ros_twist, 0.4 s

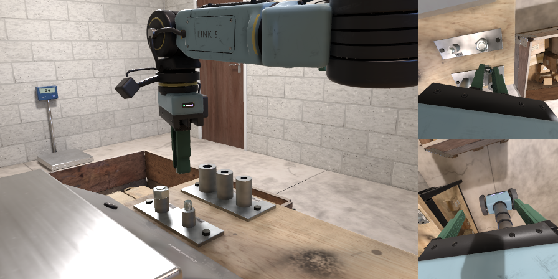R 416 67 216, 0 0 -100, 0 -100 0, 110. L 420 562 74, 2 0 -100, 92 -39 2, 18. Camera -22 892 251, 72 -65 -24, -67 -74 -3

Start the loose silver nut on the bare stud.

right_twist: {linear: {x: 0.000, y: 0.000, z: 0.000}, angular: {x: 0.00, y: 0.00, z: 0.00}}
right_gripper: {position: 0.110}
left_twist: {linear: {x: -0.094, y: 0.053, z: 0.033}, angular: {x: -0.01, y: 0.02, z: 1.67}}
left_gripper: {position: 0.010}
